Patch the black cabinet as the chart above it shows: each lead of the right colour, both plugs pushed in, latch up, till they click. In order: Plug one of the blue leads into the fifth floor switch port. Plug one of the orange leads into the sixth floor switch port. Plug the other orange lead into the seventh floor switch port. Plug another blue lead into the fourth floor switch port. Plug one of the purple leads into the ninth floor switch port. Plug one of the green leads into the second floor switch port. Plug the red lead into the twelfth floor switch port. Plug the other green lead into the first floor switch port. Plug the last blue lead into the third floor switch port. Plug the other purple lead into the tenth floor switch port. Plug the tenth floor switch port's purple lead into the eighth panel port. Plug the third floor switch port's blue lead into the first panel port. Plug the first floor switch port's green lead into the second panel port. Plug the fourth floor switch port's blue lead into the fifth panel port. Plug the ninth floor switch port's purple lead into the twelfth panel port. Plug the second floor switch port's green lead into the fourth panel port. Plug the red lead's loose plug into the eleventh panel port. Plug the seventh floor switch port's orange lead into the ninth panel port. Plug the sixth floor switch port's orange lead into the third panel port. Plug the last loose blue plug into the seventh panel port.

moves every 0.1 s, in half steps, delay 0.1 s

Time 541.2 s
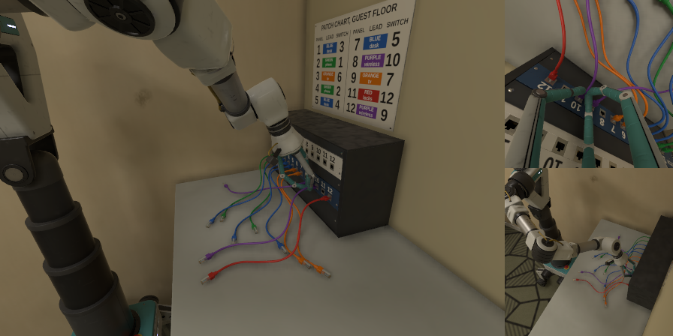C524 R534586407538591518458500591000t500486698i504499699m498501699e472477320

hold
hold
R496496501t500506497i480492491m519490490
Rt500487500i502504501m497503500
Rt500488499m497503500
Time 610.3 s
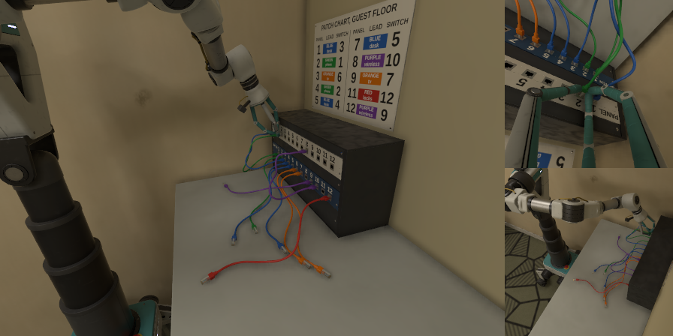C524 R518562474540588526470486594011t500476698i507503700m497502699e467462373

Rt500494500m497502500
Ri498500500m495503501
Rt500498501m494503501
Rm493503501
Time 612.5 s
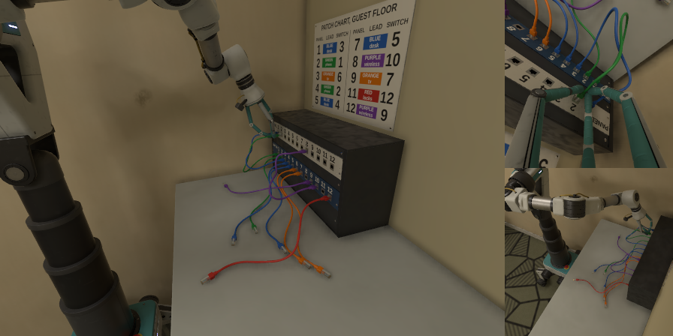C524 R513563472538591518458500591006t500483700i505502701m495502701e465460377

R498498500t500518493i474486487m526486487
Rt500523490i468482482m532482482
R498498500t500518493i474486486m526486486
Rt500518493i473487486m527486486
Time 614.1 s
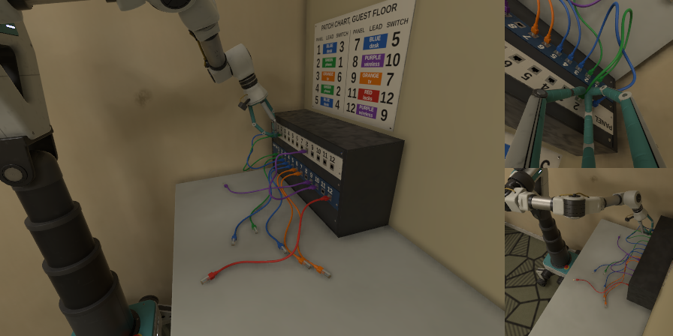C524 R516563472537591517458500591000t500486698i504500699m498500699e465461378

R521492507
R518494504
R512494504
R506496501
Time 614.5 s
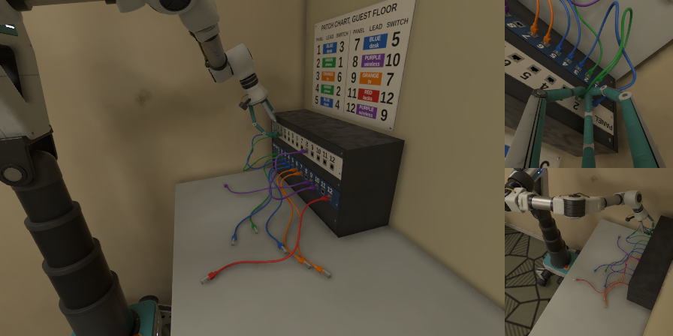C524 R515564472537591517458500591000t500486698i504500699m498500699e464462379

R500496500
R496496499
R494496499
hold
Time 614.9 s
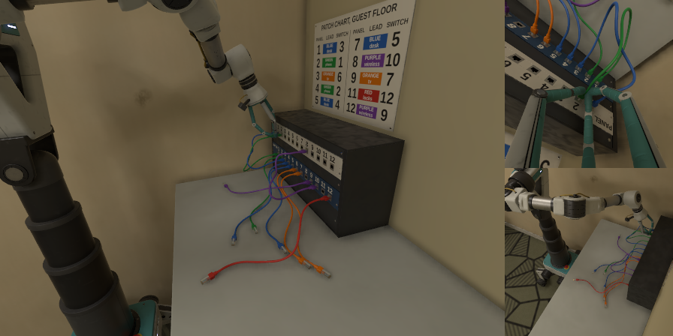C524 R515564472538591517458500591000t500486698i504500699m498500700e465461378

hold
hold
hold
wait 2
R496496501
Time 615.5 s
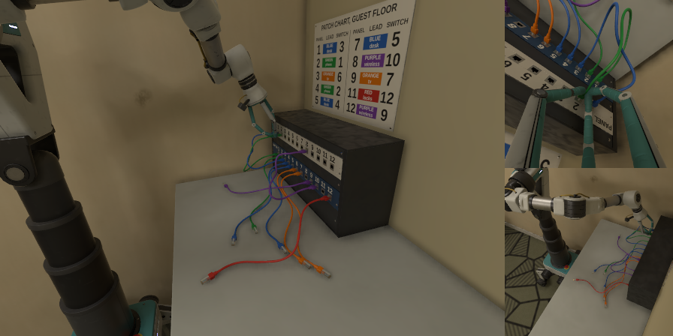C524 R515563472538591518458500591000t500486698i504500699m498500700e465461377

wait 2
Rt500486500i502504500m497503500
Rt500487499
R496496499t500488499
Rt500491501
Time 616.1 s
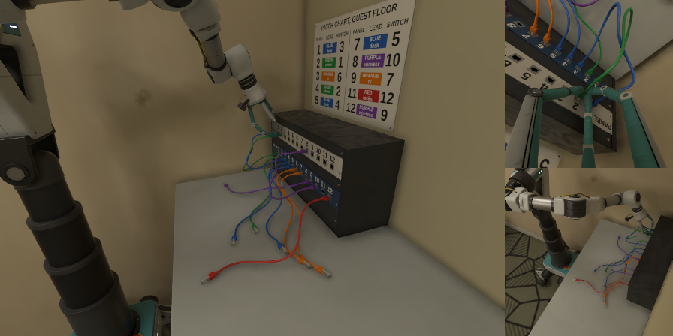C524 R515563472538591518458500591010t500477697i506502700m495502700e465461377

Rt500497502
hold
Ri499500500
hold
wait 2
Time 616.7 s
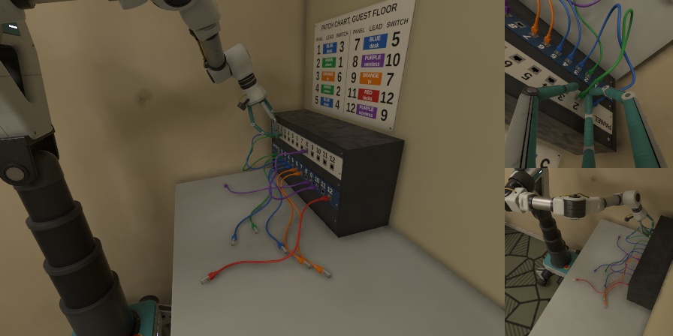C524 R515563472538591518458500591016t500471699i506503700m494503700e465461377

hold
R498500502
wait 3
R482480500
R469462494e498462488
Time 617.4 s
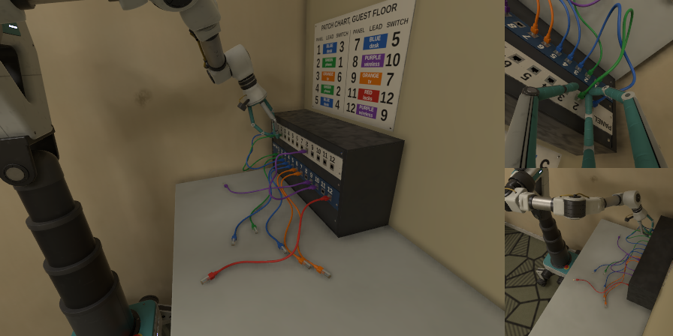C524 R515563472538591518458500591016t500471699i506503700m494503700e465461377

R456450478500510500500e499450478
R451456457500522502500e500448472
R456474438499534504500
R465490425499542506500
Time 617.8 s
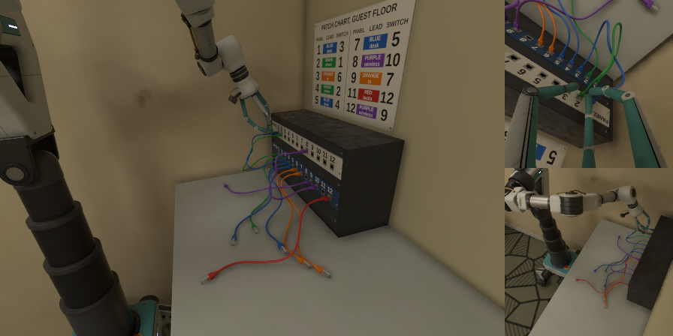C524 R508556467539591515464500593016t500471699i506503700m494503700e465453374

R472504418499546506500
R473510416499548508500
R473512416501548506500e506488467
R475510416501548506500
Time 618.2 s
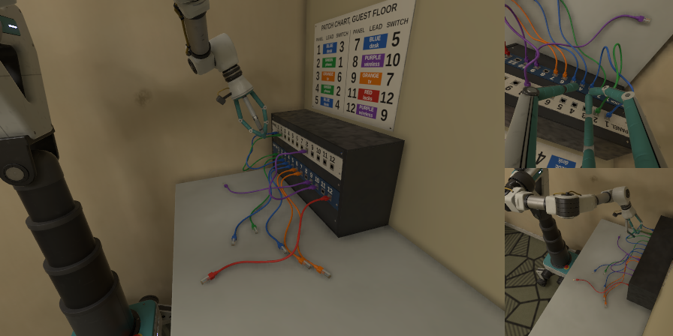C524 R504557453538592505490499600016t500471699i506503700m494503700e466449368

R475512416501548506500
R475512414501548506500
R475514414501548506500
R475512414501548506500e508496457
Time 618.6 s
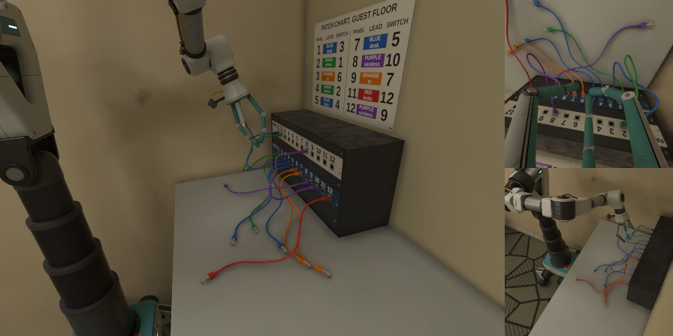C524 R499560435535594495522497597016t500471699i506503700m494503700e468447358

R475512414501548506500e506494454
R477512414503548504500e504492452
R477514414503550504500
R477516412503550504500
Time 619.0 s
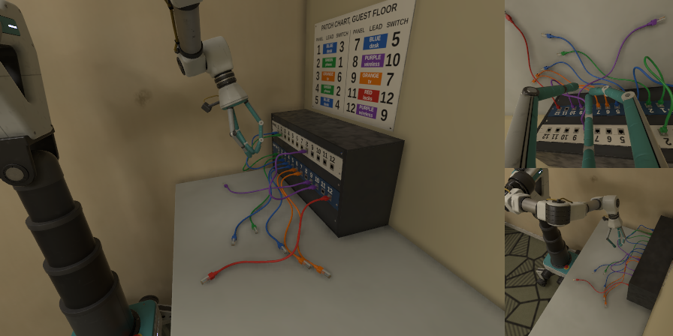C524 R496562422530595488546496589016t500471699i506503700m494503700e469446352

R475522412503548504500
R475530412503548504500e511532431
R475544412503548504500e513550419
R475560410504548503500e513566419
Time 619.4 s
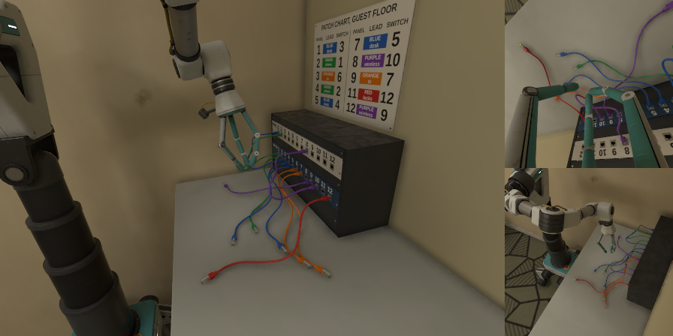C524 R491568404522596482572496569016t500471699i506503700m494503700e471450338

R475574412506548503500e509586412
R477584412506548501500e504590410
R475588412506548501500e496608405
R477586412504546501500e491594414
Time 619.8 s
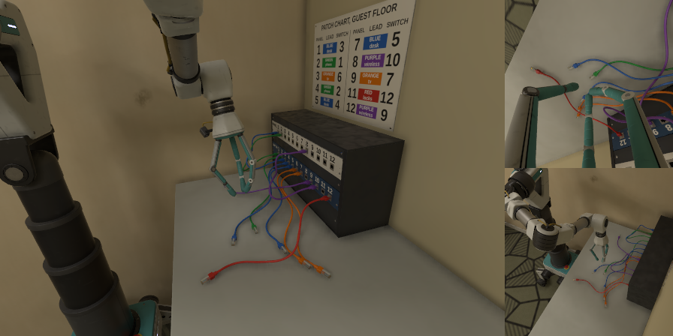C524 R488582388516597480589495546016t500471699i506503700m494503700e472465324

R480572425504540501500
R483556441504532501500
R488532466
hold
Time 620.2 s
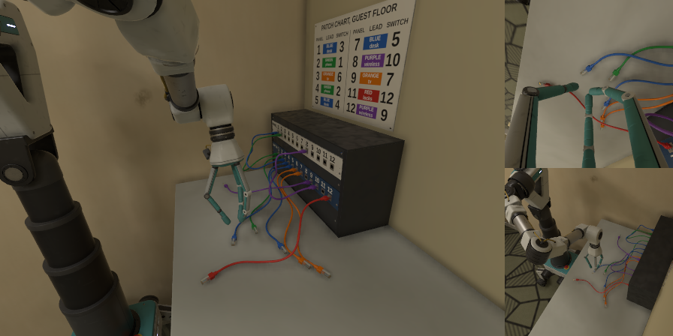C524 R485593377511597480596495527016t500471699i506503700m494503700e470475313

R496502499
hold
hold
hold
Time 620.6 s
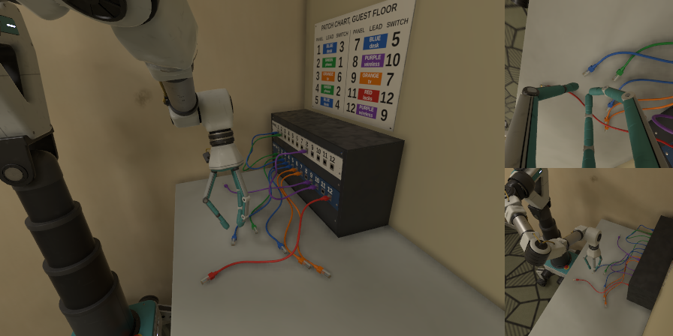C524 R484593377511597480596495526016t500471699i506503700m494503700e470475313

R496512512500506500500
R493526521500512500500
R490542529500516500500
R492548531502516500500
R491548525502512500500
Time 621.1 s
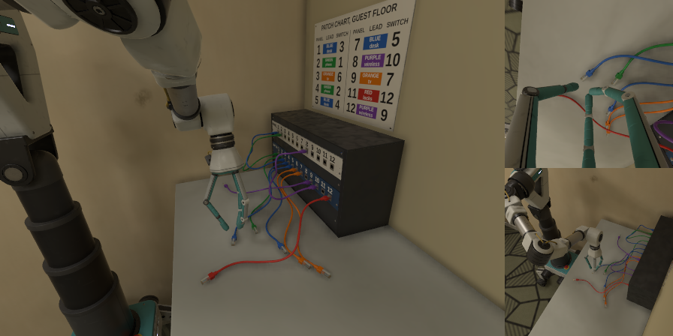C524 R484597379509597479598495521016t500471699i506503700m494503700e471478317

R494540515
R495526507500504498500
hold
hold
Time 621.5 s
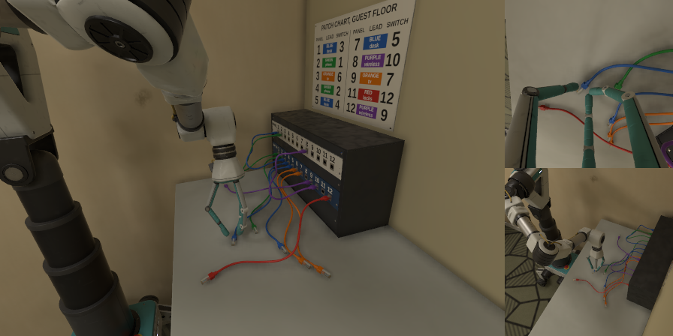C524 R483605382508597479599495516016t500471699i506503700m494503700e471484321

hold
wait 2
R500504502502498500500e500498498
R500512500
R498516500504498501500
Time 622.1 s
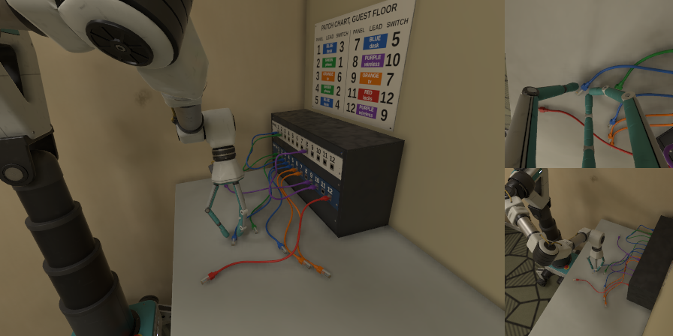C524 R483606382509598480599495516016t500471699i506503700m494503700e471484321

R498516500
hold
R498504502
Rt500500501
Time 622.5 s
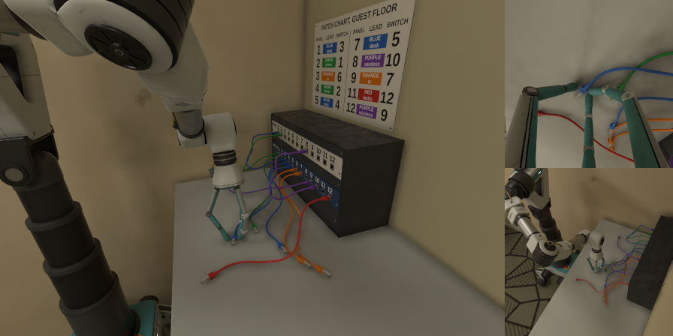C524 R483608382508598482599495516016t500471699i506503700m494503700e471485320

Rt500501501
Rt500501502
R498502502500500500500
Rt500500501
Rt500499500
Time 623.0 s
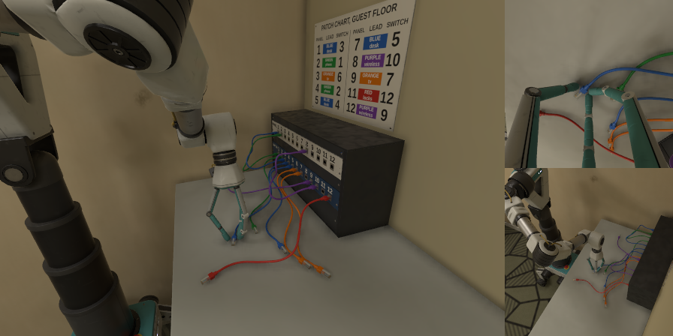C524 R483608382508598481599495516015t500472700i506503700m494503700e471485320

Rt500508499i496498500m504498500
Rt500507499
hold
Ri497499499m504498499
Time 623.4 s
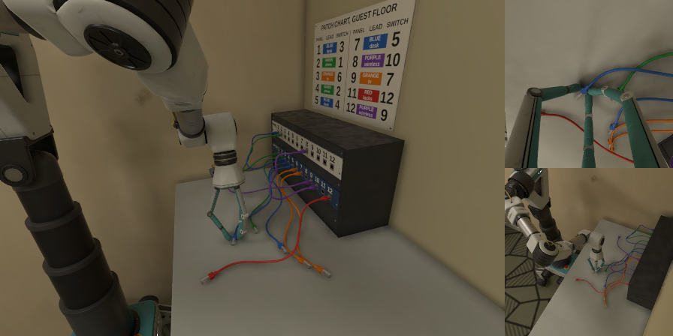C524 R483608383508598482599495516010t500477700i505502700m495502701e471485320

Rt500507498i490495496m511495495
Rt500512496i484491492m517491491
Rt500515495i480489490m521490489
Rm520490491
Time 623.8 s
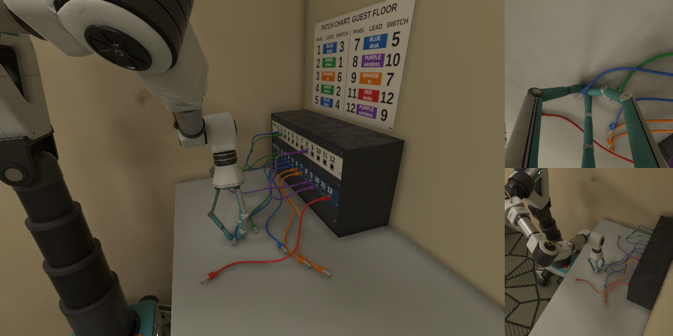C524 R483608383508598482599495516007t500479699i504501699m496501700e471486320

hold
hold
R496494499
R496486499
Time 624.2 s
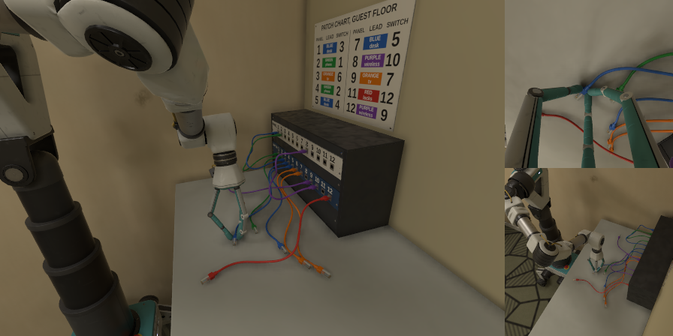C524 R483608383508598482599495516006t500480698i504502699m496501700e471486320

R498466502500498500500t500510497i484491492m517492492
R497450508498494500500t500508498i486493494m514493493
R495448524494482499500
R491460541490468497500e511472542
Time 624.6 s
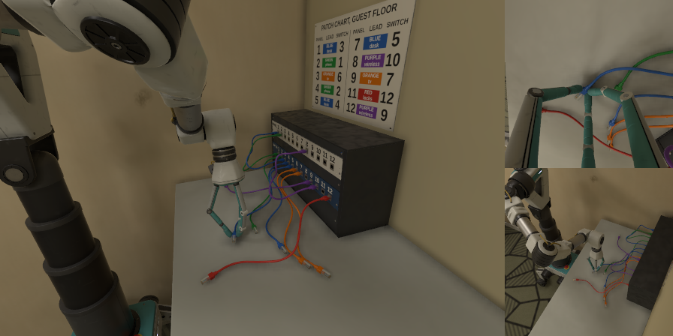C524 R483604383508598482598495517007t500479698i504502699m496501700e471483319

R489470555488460496500e512480560
R487476557488456496500e512480566
R487476557489454494500
R487472555489454494500
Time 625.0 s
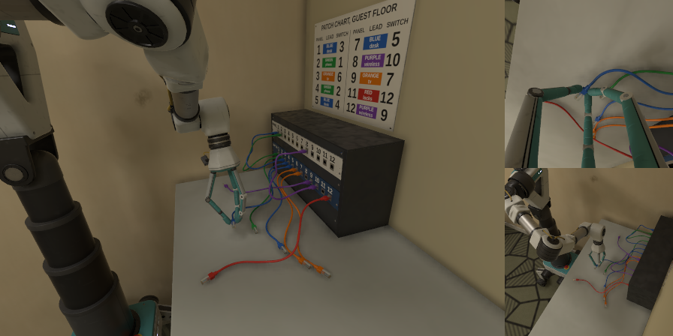C524 R482598391515596478591495541007t500479699i504502699m496501700e473478331

R487468555489454492500
R487462555489456492500
R487454555491456491500
R487448555491456491500e500462548
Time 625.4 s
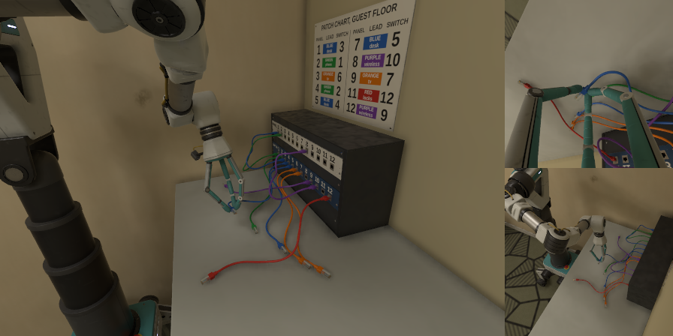C524 R480592400525594477577495564007t500479699i504502699m496501700e473475341

R485446554493454491500e499456542
R487444553491454489500
R489448551493454489500
R491450551493454489500
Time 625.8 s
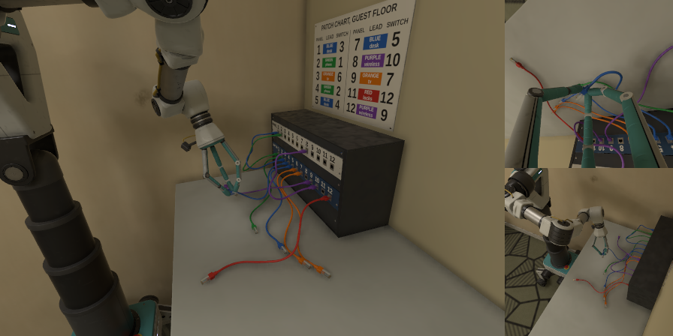C524 R479583409536591481556494582007t500479699i504502699m496501700e473467349

R495452550495456489500
R495456550496456487500
R497458550496456487500
R500462548496454487500e494468517
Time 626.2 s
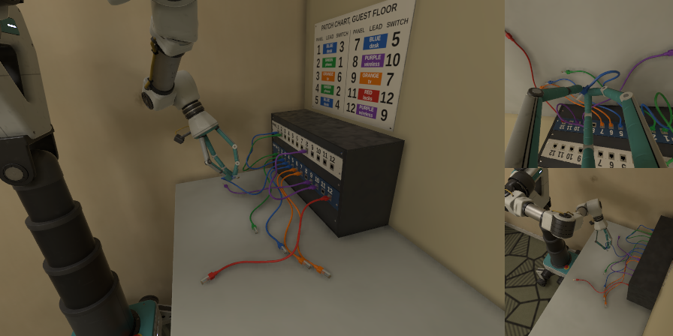C524 R479575418546588490532494594007t500479698i504502699m496501700e472462354

R504462547498454488500e492464511
R508462543500454488500e494468499
R513462542500454488500e501488480
R519462539500454488500e505504464
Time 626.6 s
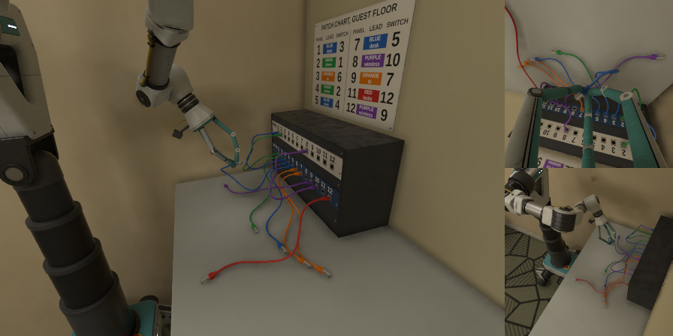C524 R481569427554584502505494600007t500479698i504502699m496501700e471457355

R526462536502454486500e506506454
R530462532504456486500e508512441
R538464531504454488500e507518432
R550470533504454488500e508530422
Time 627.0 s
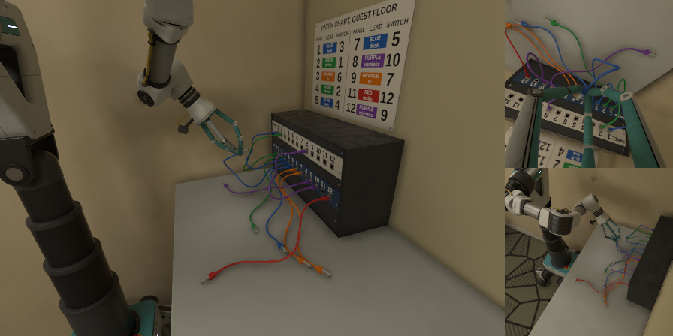C524 R486562434557580518478494597007t500479698i504502699m496501700e472458346

R571478531503454490500e504534422
R589488532503456492500e501530430
R599500529503460496500e500542437
R603504528502464498500e500532454
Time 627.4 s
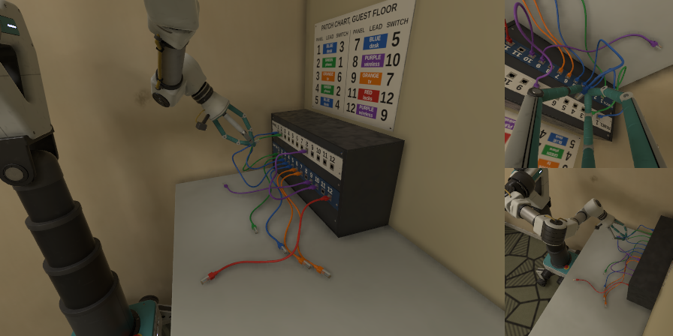C524 R498559441554577534453494588007t500479698i504502699m496501700e473464335

R598512525502474500500
R586518521502480500500
R568522521
R552520517
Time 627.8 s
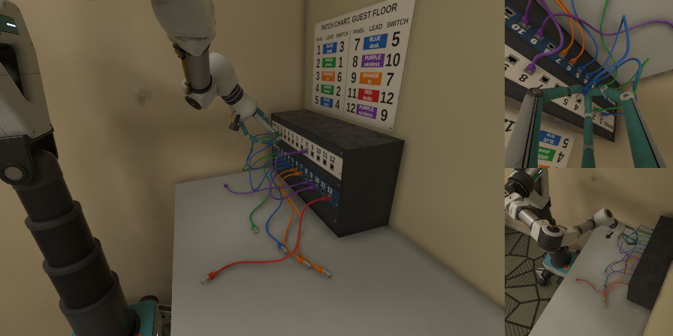C524 R514562445548577542440493580007t500479698i504502699m496501700e473467333

R531514510
R513506506500500498500
hold
hold
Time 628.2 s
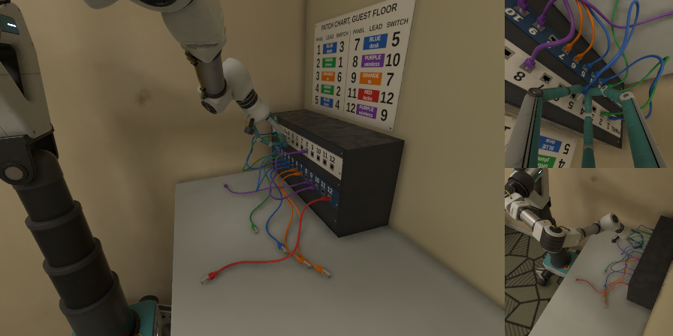C524 R520564447547577543439493579007t500479698i504502699m496501700e473469334

hold
R505496505495500507500e499492510
R511496508492498513500e500484516
R513496508492498513500e500488514
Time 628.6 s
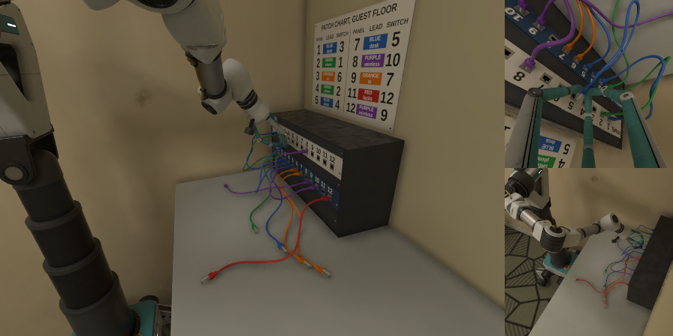C524 R520565447546578542439493579007t500479698i504502699m496501700e473468336

R510496503
R504504497
R503506494
R503504494
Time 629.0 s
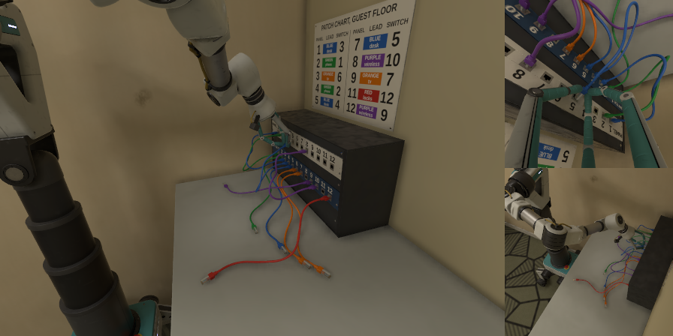C524 R522565447542581540439493579007t500479698i504502699m496501700e473468337

Rm514493494
hold
hold
R501496504495506509500
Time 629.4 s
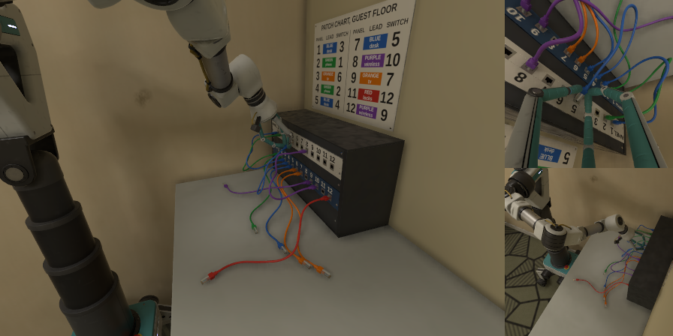C524 R522566447542581540439493579007t500479698i504502700m496501700e473468336

R503492506491510519500
R505488511488514527500t500509498i485492493m515492493
R503488510488516529500i485493494m514493494
R500490512493518521500i484492493
